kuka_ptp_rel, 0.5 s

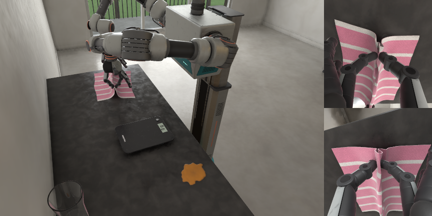R joints -49 129 32 118 -78 58 61, 427 -298 54, 0 0 -100, -99 17 0, 0, tips 0 -10 146, 23 90 139, 0 8 148, -23 88 140. L joints 104 5 -111 88 -74 71 72, 465 -56 66, 0 0 -100, 99 -11 0, 0, tips 0 10 145, 23 -77 146, 0 -8 147, -23 -78 145. Torso joints 716. Base. Camera 661 973 699, -33 -72 -60, -92 40 3

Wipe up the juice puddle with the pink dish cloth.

R: PTP_REL {A1 1.46, A2 -0.68, A3 0.04, A4 0.09, A5 0.89, A6 1.23, A7 -1.55}
R: GRIP(0.3)
R: SET_index({index_x 0.0, index_y -3.8, index_z 2.3})
R: SET_ring({ring_x 0.0, ring_y -8.0, ring_z 4.1})
L: PTP_REL {A1 0.04, A2 0.01, A3 0.01, A4 0.09, A5 -0.02, A6 -0.02, A7 0.08}
